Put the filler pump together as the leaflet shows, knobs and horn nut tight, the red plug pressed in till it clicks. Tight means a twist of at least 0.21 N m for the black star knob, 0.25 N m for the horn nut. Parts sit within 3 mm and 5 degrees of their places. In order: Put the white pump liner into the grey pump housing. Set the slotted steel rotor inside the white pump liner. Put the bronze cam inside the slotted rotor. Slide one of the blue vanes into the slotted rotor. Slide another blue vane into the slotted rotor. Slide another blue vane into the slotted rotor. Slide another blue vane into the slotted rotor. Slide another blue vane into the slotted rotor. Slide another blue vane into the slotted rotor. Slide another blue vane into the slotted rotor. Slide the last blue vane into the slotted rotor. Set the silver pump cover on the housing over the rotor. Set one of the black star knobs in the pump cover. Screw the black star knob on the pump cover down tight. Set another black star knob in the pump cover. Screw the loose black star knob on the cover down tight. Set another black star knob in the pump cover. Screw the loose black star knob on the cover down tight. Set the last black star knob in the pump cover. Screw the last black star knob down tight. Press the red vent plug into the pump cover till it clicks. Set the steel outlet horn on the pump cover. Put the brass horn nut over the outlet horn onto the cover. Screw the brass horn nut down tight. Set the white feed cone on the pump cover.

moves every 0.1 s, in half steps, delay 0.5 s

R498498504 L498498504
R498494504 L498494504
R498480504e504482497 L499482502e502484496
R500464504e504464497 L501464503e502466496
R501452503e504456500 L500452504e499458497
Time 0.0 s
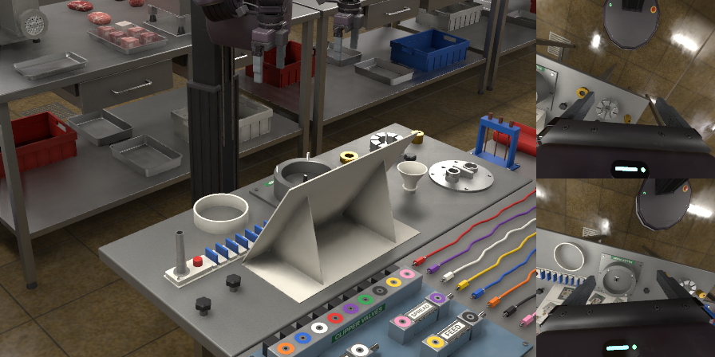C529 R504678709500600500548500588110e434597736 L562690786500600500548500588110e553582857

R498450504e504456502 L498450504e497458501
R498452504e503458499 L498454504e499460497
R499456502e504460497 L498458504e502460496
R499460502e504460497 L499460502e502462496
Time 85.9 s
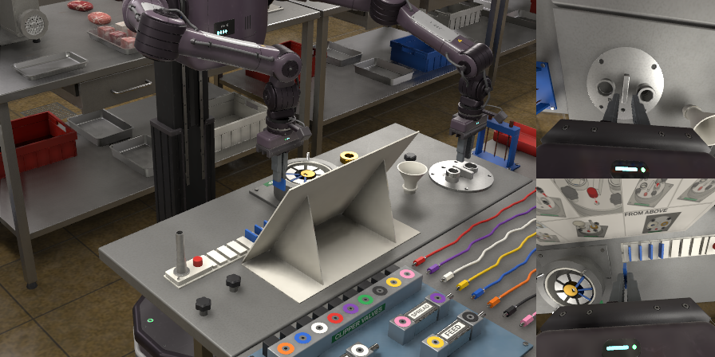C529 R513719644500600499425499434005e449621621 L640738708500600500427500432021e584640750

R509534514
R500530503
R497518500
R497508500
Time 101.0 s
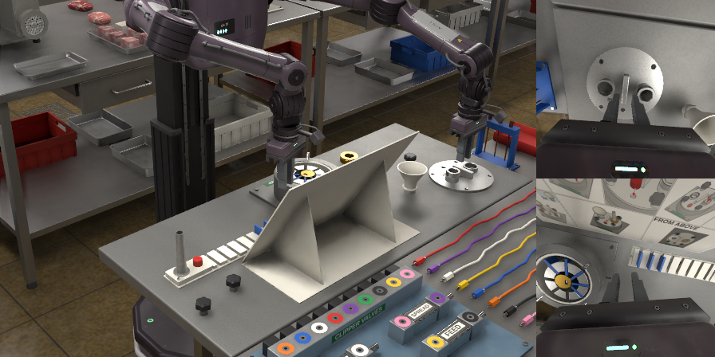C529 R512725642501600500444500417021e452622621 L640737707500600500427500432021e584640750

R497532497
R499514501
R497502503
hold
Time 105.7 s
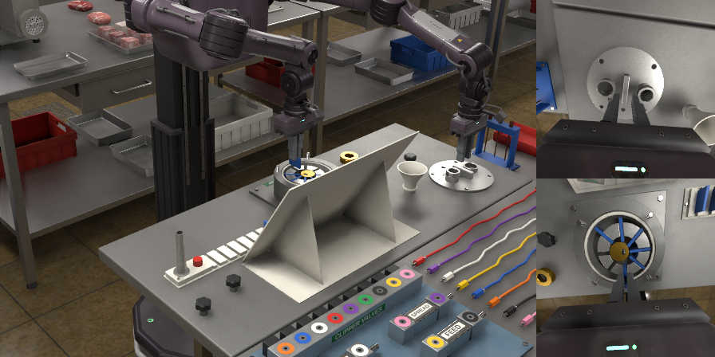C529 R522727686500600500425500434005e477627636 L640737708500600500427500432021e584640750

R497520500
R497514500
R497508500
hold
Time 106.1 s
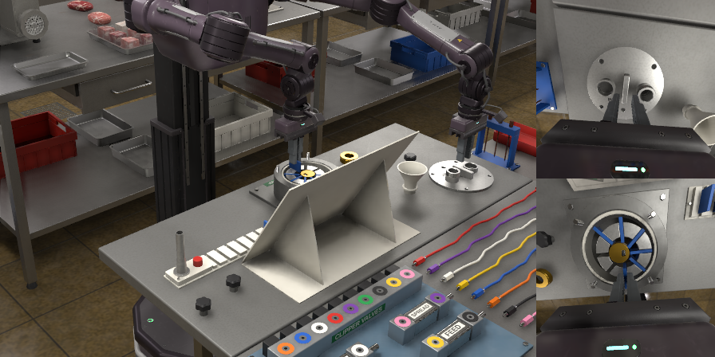C529 R522731686500600500425500433005e478628637 L640737708500600500427500432021e584640750

hold
hold
R496498502500500500510
R497498500500500500509
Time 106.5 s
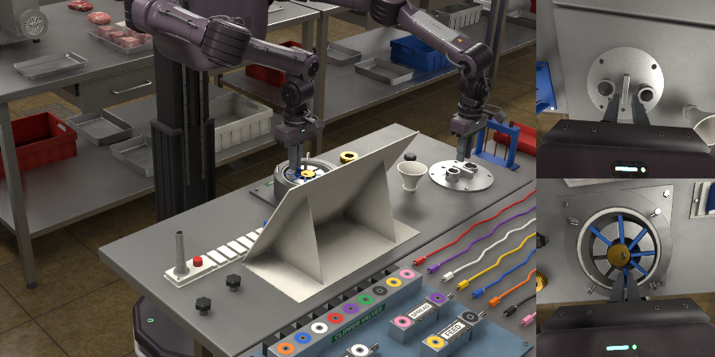C529 R522735686500600500425500433005e478631637 L640738708500600500427500432021e584640750

R497498500
hold
hold
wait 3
R496472496
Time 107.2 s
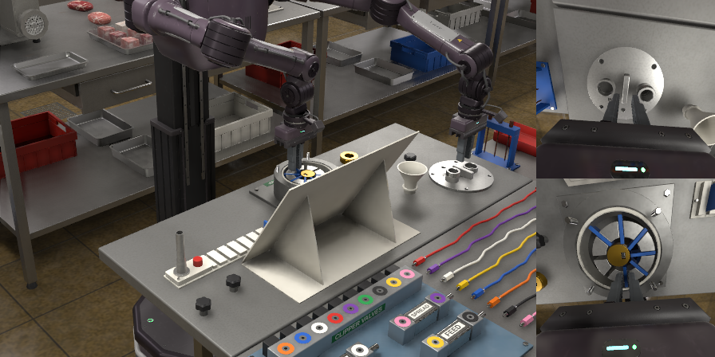C529 R522735686500600500425500433015e478631637 L640737708500600500427500432021e584640750

R492450488500500500507
R485452465
R478468438
R469490403
R460510376500498500500e421482454
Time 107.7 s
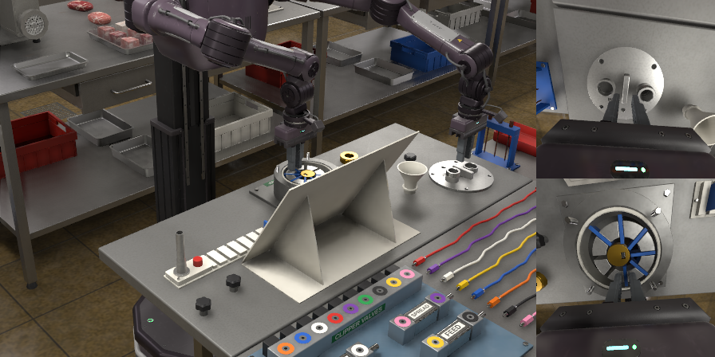C529 R522733686500600500425500433014e478630637 L640738708500600500427500432021e584640750

R457522365
R457526365
R458528375
R465530394
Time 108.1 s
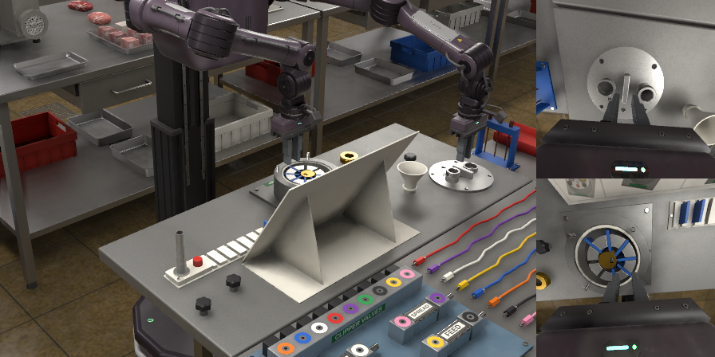C529 R518726672500600500425500433021e467624628 L640737708500600500427500432021e584640750

R474530426
R483528456
R493520481
R497510495
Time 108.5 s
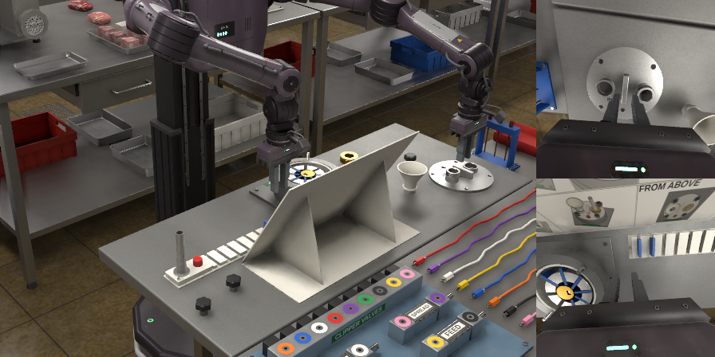C529 R510731645500600500426500433021e452623622 L640737707500600500427500432021e584641750

R497504500
hold
hold
R499512501
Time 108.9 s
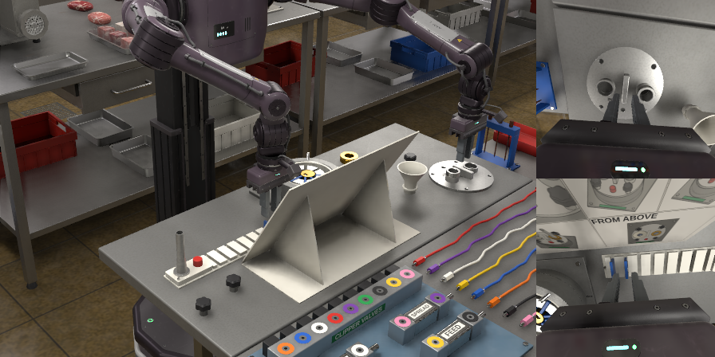C529 R505737631500600500426500433021e444625619 L640737707500600500427500432021e584641750

R499526501500502500500
R497530500
R497526500
R496514502
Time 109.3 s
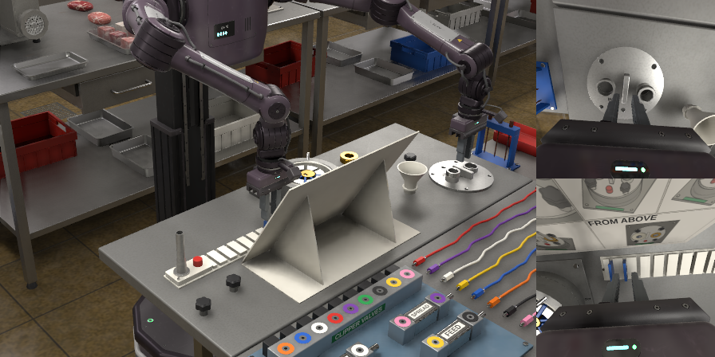C529 R505738631500600500426500433021e444626619 L640737708500600500427500432021e584641750

R496504502
R497500500
R497498500500500500479
hold
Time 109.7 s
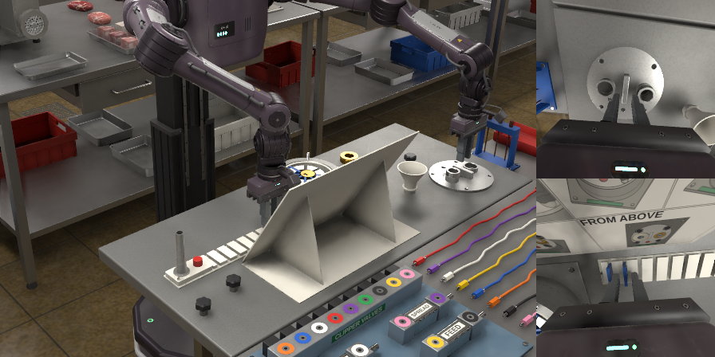C529 R505744631500600500425500433021e446630619 L640738708500600500427500432021e584641750

hold
hold
hold
hold
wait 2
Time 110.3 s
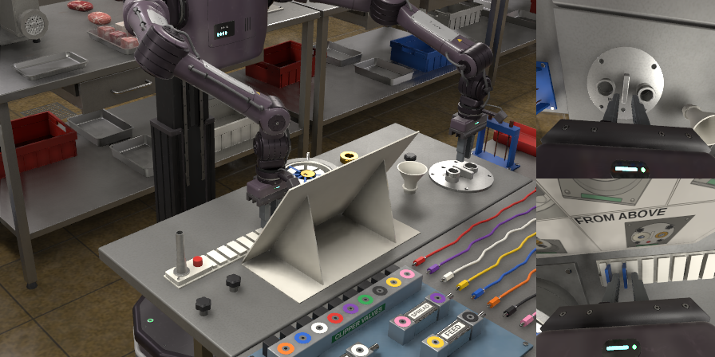C529 R505745631500600500425500433021e446630619 L640737708500600500427500432021e584641750

R497472500
R499440501
R504408514500510500500
R512392529500522500500e493452502
R526408552500540500500e523464510
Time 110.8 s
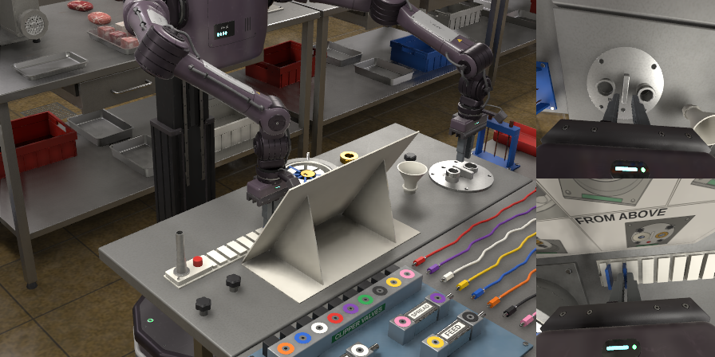C529 R505745631500600500425500433005e446630619 L640737708500600500427500432021e584641750

R541440577501560501500e549486514
R554472596501576501500e576510522
R562492608500586500500e590510531
R563500612500590500500e599510542
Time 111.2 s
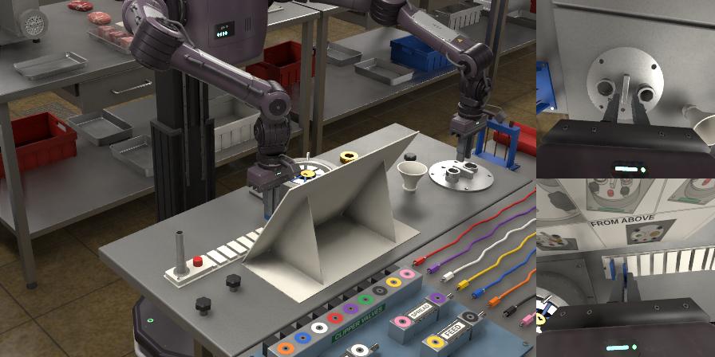C529 R506733632500600500423500436005e443624619 L640738707500600500427500432021e584641750

R561500613501590499500e600498556
R559498608501588499500e593496564
R554500602501584499500e580506563
R545504582501570499500e566516558
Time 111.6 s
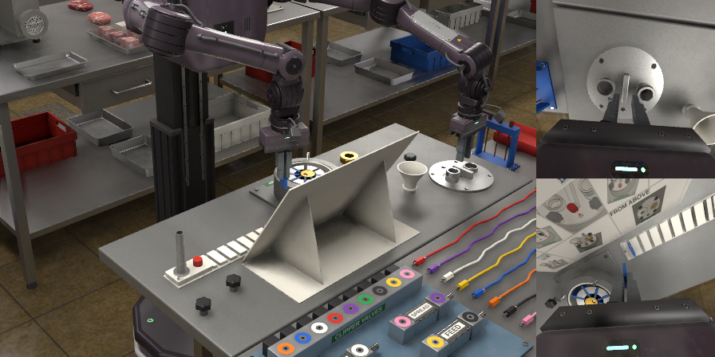C529 R515719647500600500403500474005e452620622 L640737708500600500427500432021e584641750

R530514559501550499500
R518526534501530499500
R505536512500514500500
R499530501
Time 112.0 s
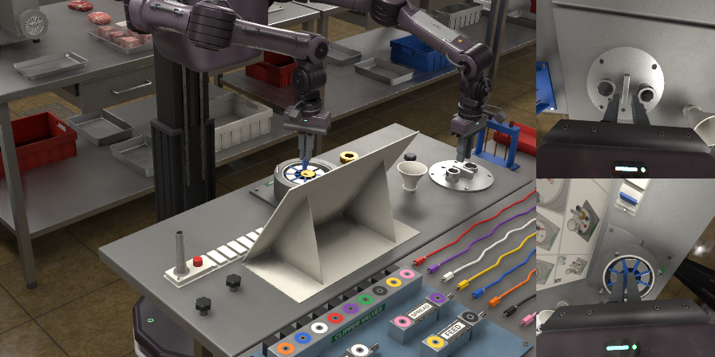C529 R529719672500600500409500540005e474620634 L640738708500600500427500432021e584641750

R497518500
R496508502
hold
hold
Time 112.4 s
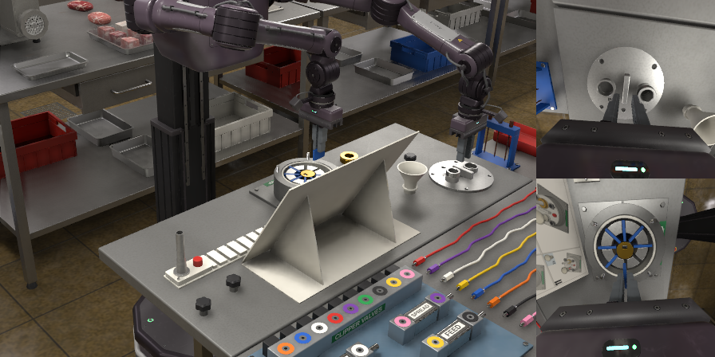C529 R538722686500600500432500573005e484625643 L640738708500600500427500432021e584641750

hold
R499502499
R497506500
R496512502499502499500
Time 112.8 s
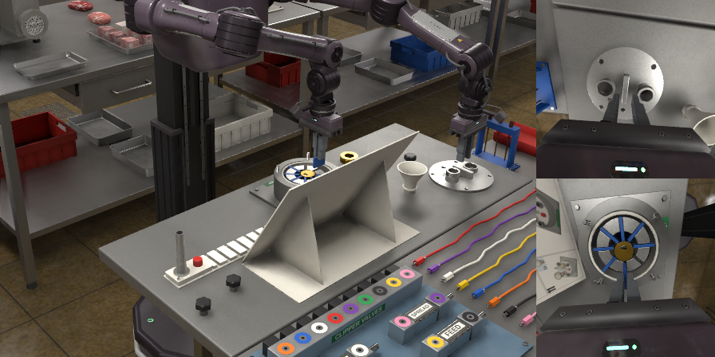C529 R538727687500600500433500574005e485628644 L640737707500600500427500432021e584641750

R497516500
R497520500
R497520500
R497518500
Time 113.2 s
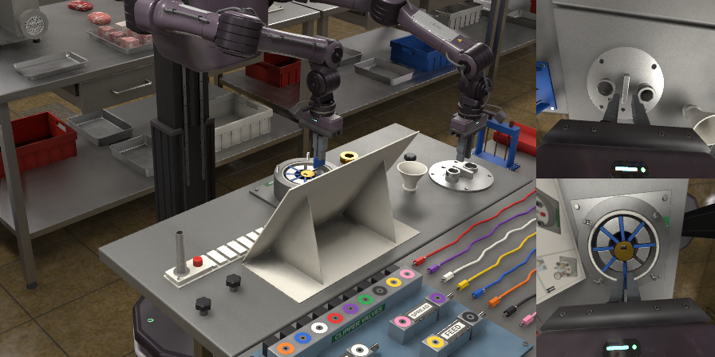C529 R538728687500600500433500574005e485628644 L640737708500600500427500432021e584641750

R497516500
hold
R497500500
hold
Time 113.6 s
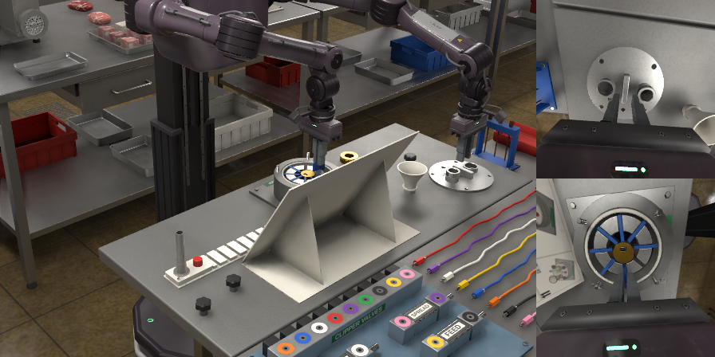C529 R538732687500600499434501575005e486631645 L640737708500600500427500432021e584641750

hold
R497498500500500500510
R497500500500500500509
hold
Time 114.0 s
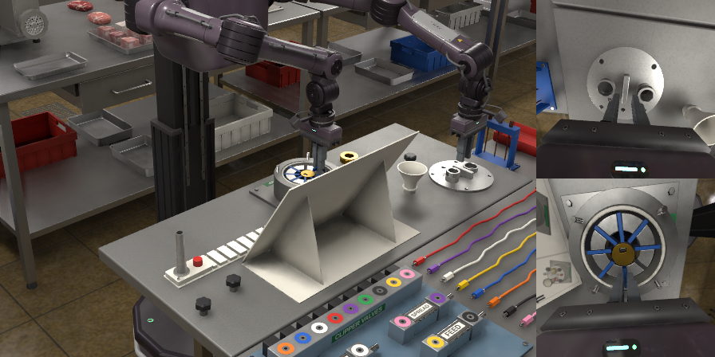C529 R538735687500600499434501575005e486633645 L640737708500600500427500432021e584641750

hold
hold
hold
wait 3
R496472502
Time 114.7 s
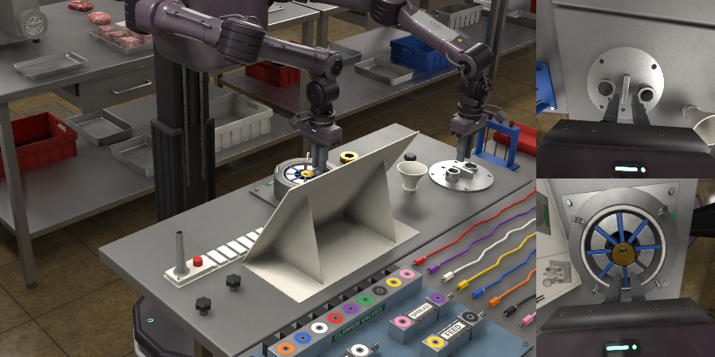C529 R538735687500600499434501575014e486633646 L640737708500600500427500432021e584641750

R496448499501498499507
R489450488500488500500e489464485
R481466473500474500500e483466483
R468482445500454500500e468466469
R456494423500432500500
R445498403500414500500
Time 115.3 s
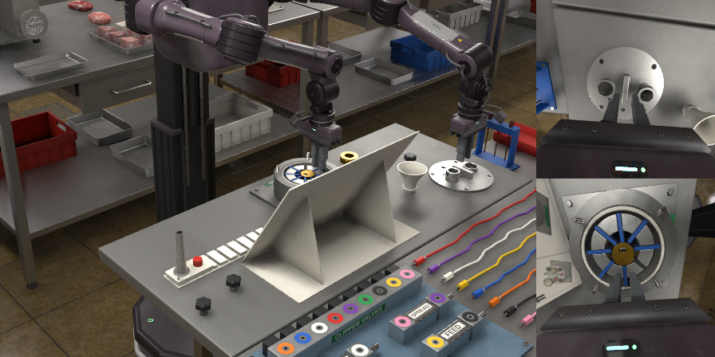C529 R538731687500600500434501575014e485630644 L640738708500600500427500432021e584641750

R437500390499402501500
R435500386499398501500e433458462
R438500389500398500500e433456470
R444508400500408500500e437482471
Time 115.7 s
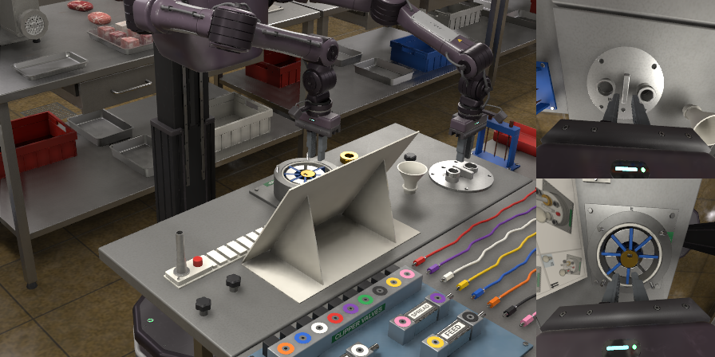C529 R534725680501600500420501560021e481624640 L640738708500600500427500432021e584641750

R452522415500422500500e446518471
R465544440500444500500e467546476
R478558464497466500500e483558483
R489548485497484500500e501548493
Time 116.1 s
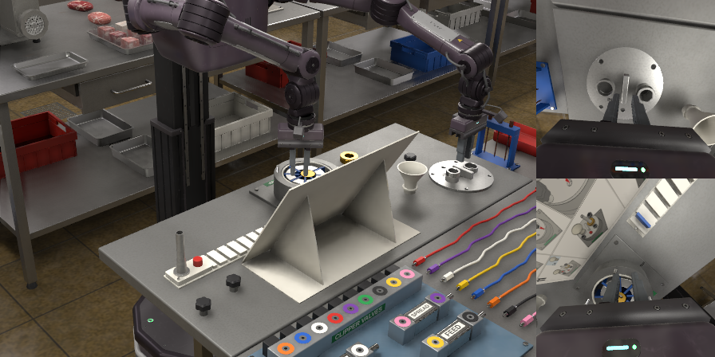C529 R522725657500600500400500492021e465614629 L640737707500600500427500432021e584641750

R496530496
R499512501
hold
hold
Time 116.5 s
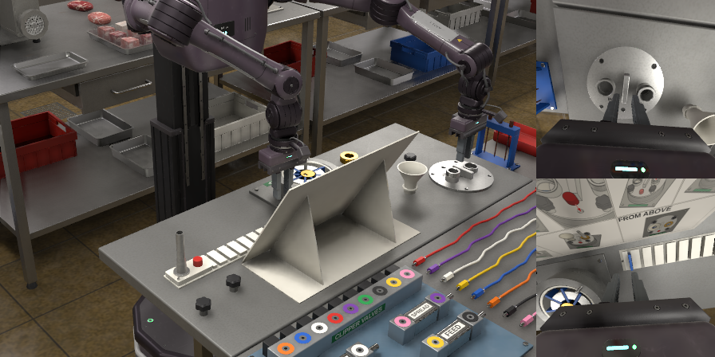C529 R511732637500600500423501436021e452619622 L640737708500600500427500432021e584641750

hold
R497500500
hold
R497500500
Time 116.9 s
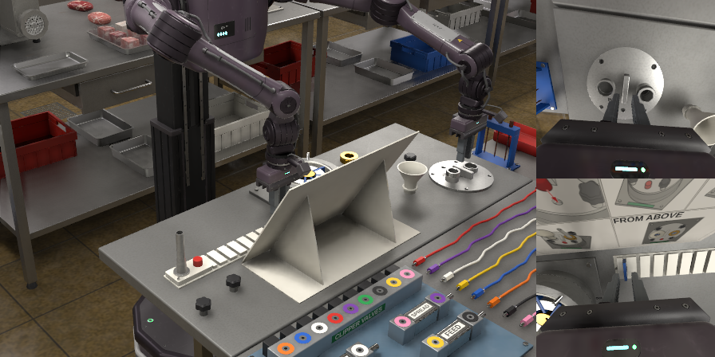C529 R511738636500600500426500433021e453623622 L640738708500600500427500432021e584641750

hold
hold
R497512500
R497526500
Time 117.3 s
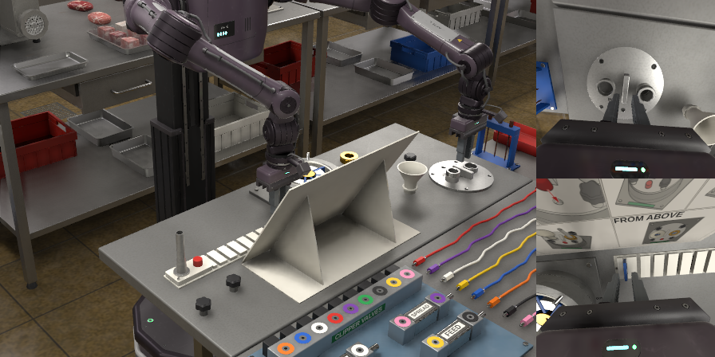C529 R511738636500600500426500433021e453623622 L640737708500600500427500432021e584641750

R497530500
R499526499e506526500
R497516500e500524497
Re500514500
hold
R499498501501500499479
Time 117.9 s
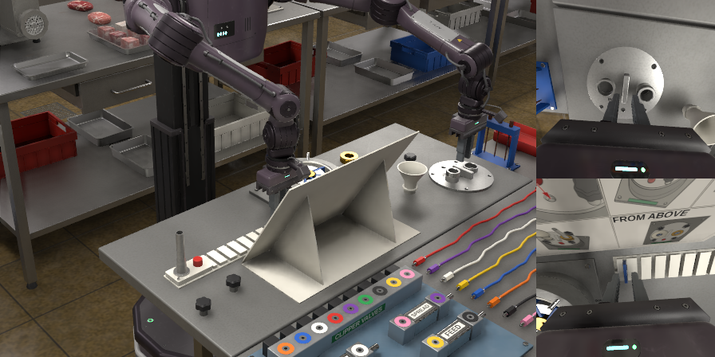C529 R511741636500600500426500433021e454625622 L640737708500600500427500432021e584641750

hold
R497498500
hold
hold
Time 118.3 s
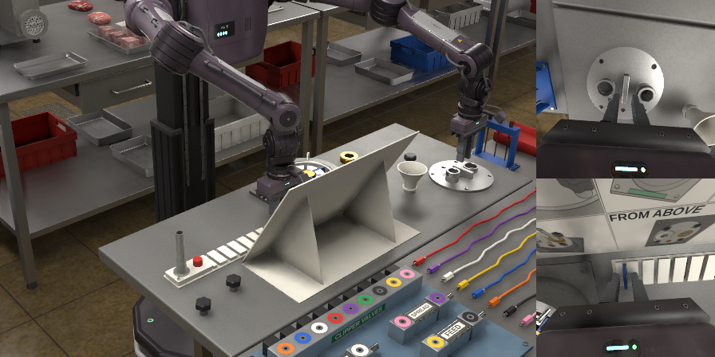C529 R511745636500600500426500433021e454629622 L640738708500600500427500432021e584641750

hold
hold
hold
R497472500
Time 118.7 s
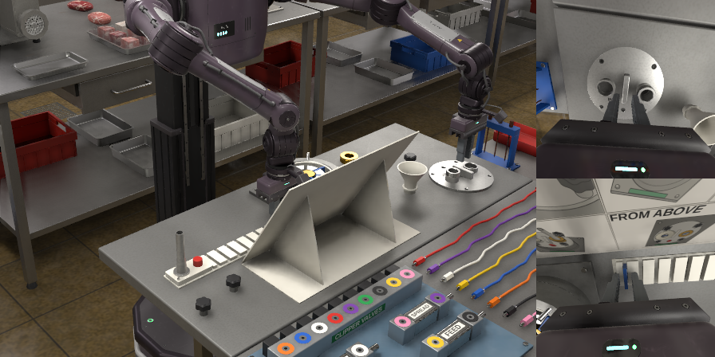C529 R511745636500600500426500433021e453629622 L640737708500600500427500432021e584641750

R497440503500502500500
R502412515500508500500e492452501
R508402534500514500500e502448507
R518428567500526500500
R530464596501540501500
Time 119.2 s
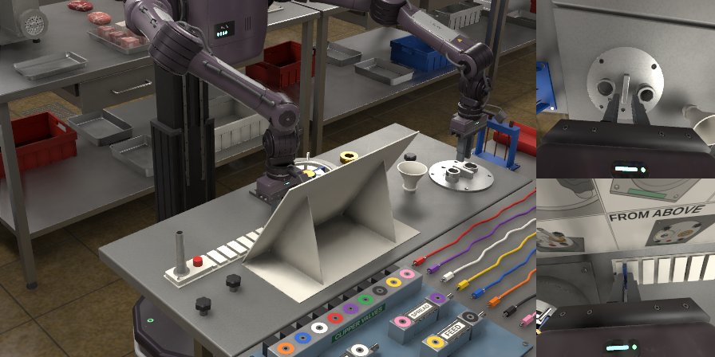C529 R511745636500600500426500433005e453629622 L640737708500600500427500432021e584641750

R540490618501550501500
R543504632500556500500
R542508636500558500500e594534551
R539508631500556500500
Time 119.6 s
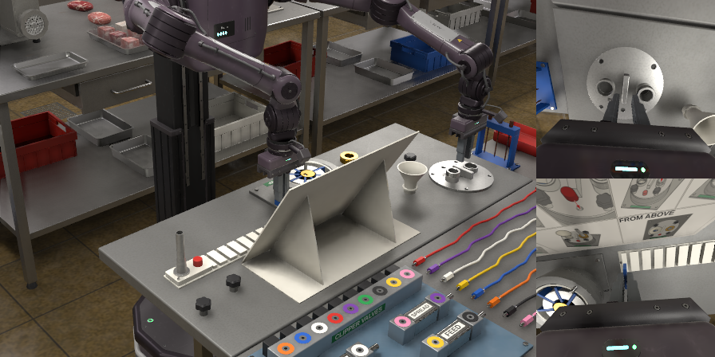C529 R512728639501600500422501438005e450619621 L640737707500600500427500432021e584641750

R530510604501544499500
R522510575501532499500
R511508542501520499500
R504508517501510499500
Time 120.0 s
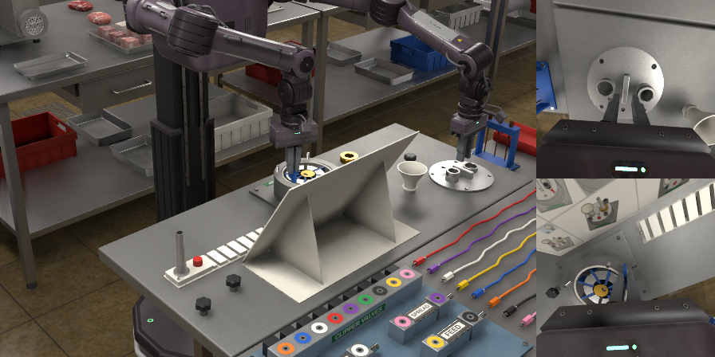C529 R521724664500600500405500469005e465622627 L640738708500600500427500432021e584641750

R500506503
R497502500500500500500
hold
hold
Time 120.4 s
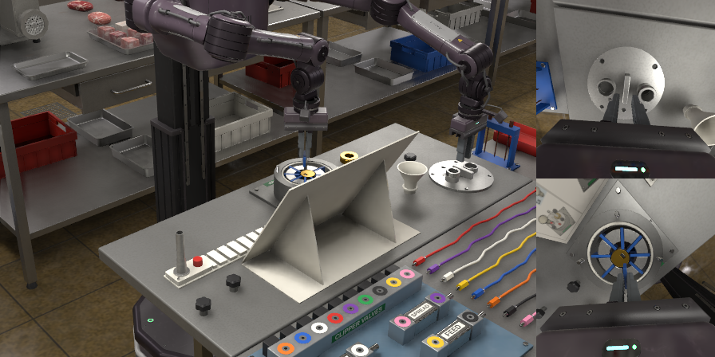C529 R528726688500600500400500503005e480629639 L640738708500600500427500432021e584640750

hold
hold
R496500499
hold
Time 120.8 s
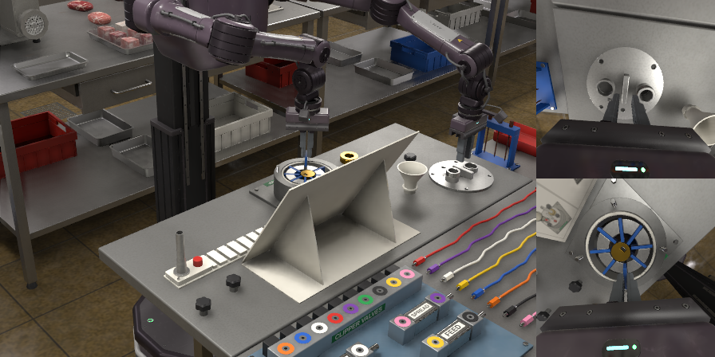C529 R529727690500600500400500508005e482631640 L640737707500600500427500432021e584640750

hold
R496498499
hold
hold
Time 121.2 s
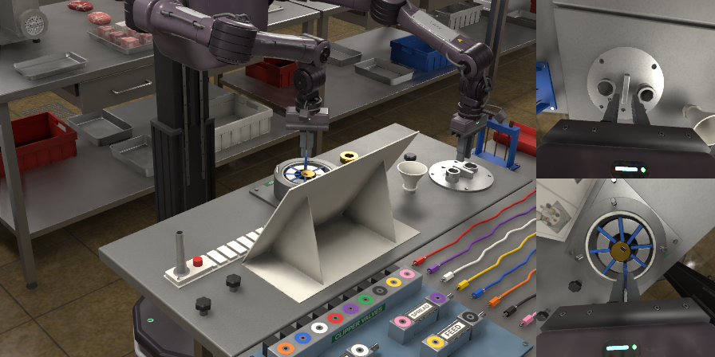C529 R529727690500600500400500507005e482631641 L640737708500600500427500432021e584640750

hold
R497502500 L495514503500502500500
R497508503500498500500 L496532502
R497512503 L496538502
R497516500 L496534502
R496518499 L495518503
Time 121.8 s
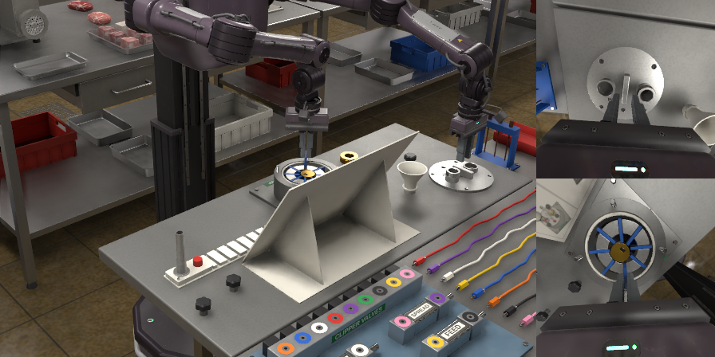C529 R529727690500600500400500507005e482631640 L640737708500600500427500432021e584640750

R497520500 L492502503
R496518502
R496514502
R497508500
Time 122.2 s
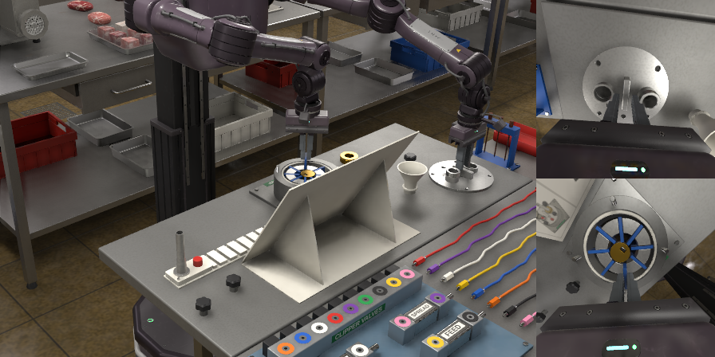C529 R529730690500600500400500506005e482632641 L640745708500600500427500432021e582645745

L493496502
hold
hold
hold
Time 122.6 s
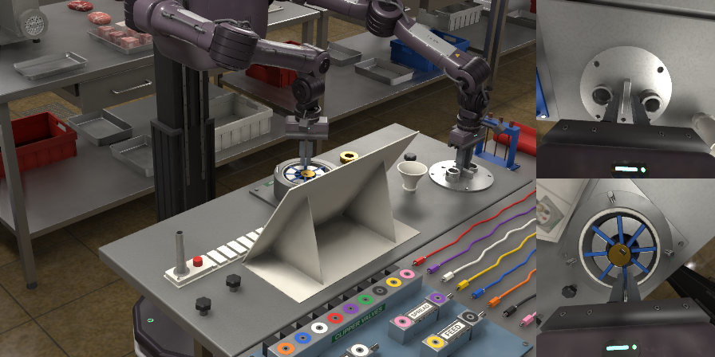C529 R529734690500600500400500506005e482634641 L640746708500600500426500432021e581647744

hold
R499498501 L490496505
R499496501
hold
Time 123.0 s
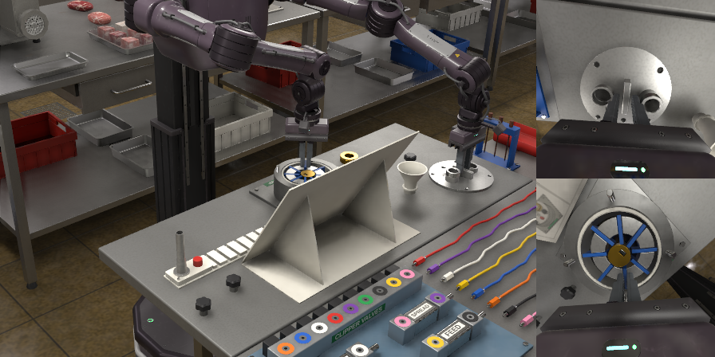C529 R529735690500600500400500506005e482635641 L640746707500600500426500432021e580647743

hold
hold
R497500500500500500510 L492496503500500500479
R497500500500500500509
hold
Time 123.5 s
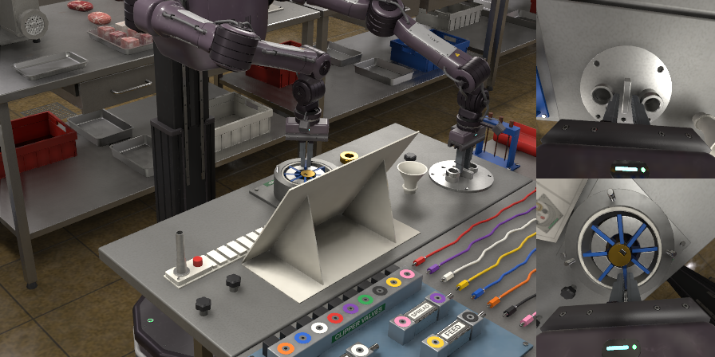C529 R529735690500600500400500506005e483635642 L640746708500600500426500432021e581646744

hold
hold
hold
hold
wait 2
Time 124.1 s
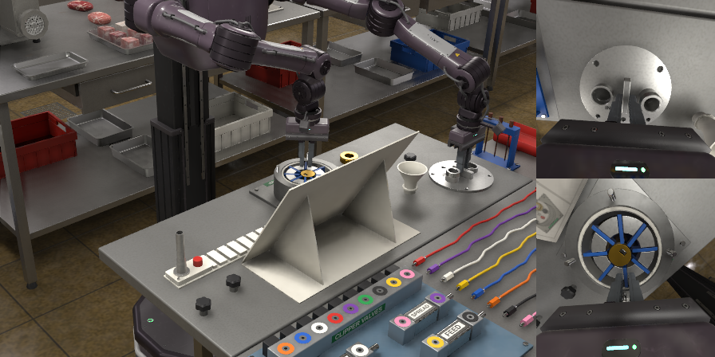C529 R529735690500600500400500506015e483635642 L640746708500600500426500432012e581646744

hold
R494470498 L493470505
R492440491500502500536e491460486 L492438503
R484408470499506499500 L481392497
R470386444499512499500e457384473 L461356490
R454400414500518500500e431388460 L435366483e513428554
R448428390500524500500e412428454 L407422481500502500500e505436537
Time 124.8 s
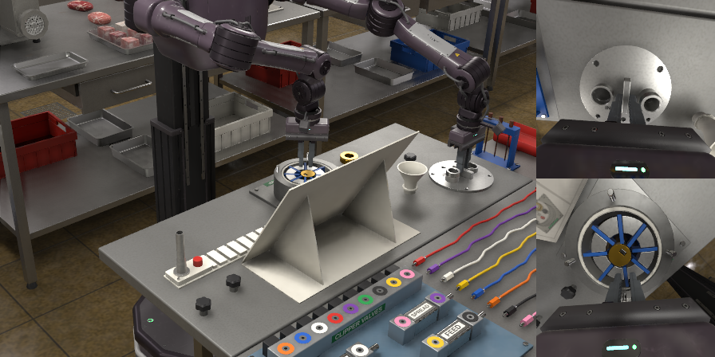C529 R529734690500600500400500506014e483635642 L640746708500600500426500432012e581646744

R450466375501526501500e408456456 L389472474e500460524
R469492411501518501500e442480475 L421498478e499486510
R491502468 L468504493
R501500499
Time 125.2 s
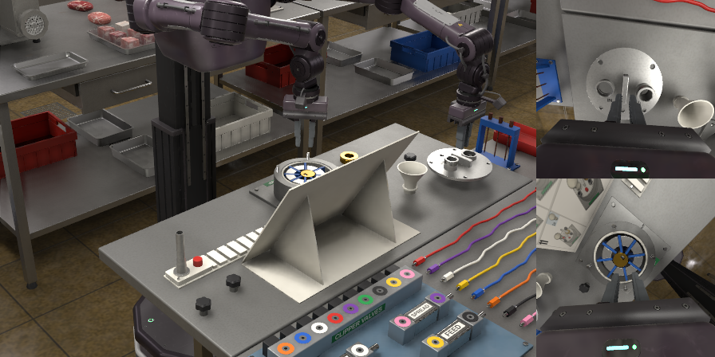C529 R526713681501600499401501513030e476619636 L635724706501600499427500432008e586635758

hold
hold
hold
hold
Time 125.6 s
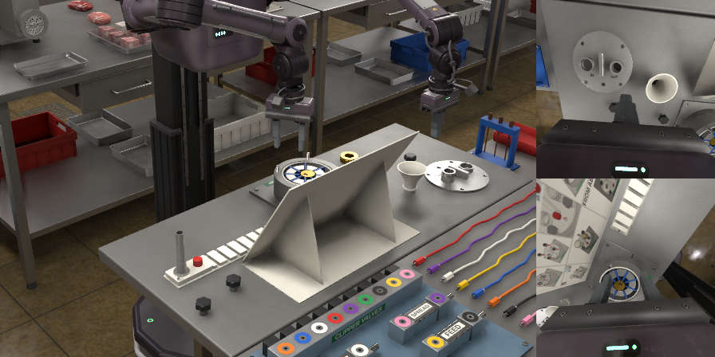C529 R517707659501600501404500528050e457607627 L616718702501600500426501433000e586625766

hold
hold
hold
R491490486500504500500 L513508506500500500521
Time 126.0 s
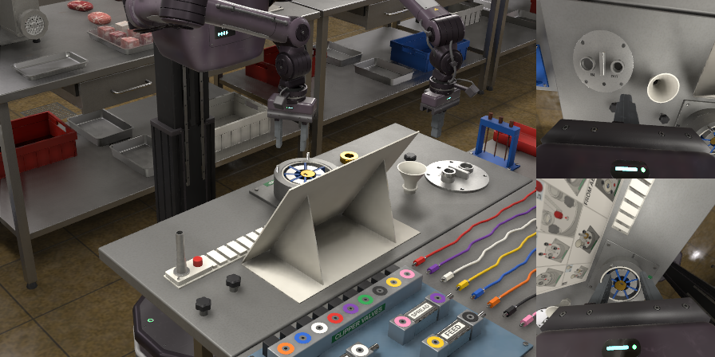C529 R518707660500600500404500528050e458607627 L617718703500600500426500433000e586625767

R482484466500508500500 L535520509
R472488435500512500500 L562538515500498500500
R462496407500518500500 L579556519500496500500
R453500384500524500500 L569564516
